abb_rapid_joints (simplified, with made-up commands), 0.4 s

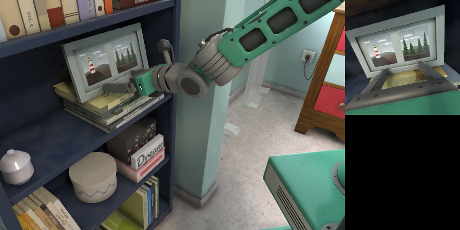R joints -62 17 13 111 19 -29 15, 449 527 784, 67 66 -34, 70 -71 0, 100. Torso joints 279. Camera -271 509 1152, 81 -15 -56, -16 -99 3
MoveAbsJ [-62.1,16.6,13.2,111.3,18.6,-29.1,15.5], v10, fine, tool0;
g_MoveTo 99.7;
Set_torso [279.1];

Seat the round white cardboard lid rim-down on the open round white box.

MoveAbsJ [-60.7,20.7,12.4,106.0,16.8,-27.5,13.7], v80, fine, tool0;
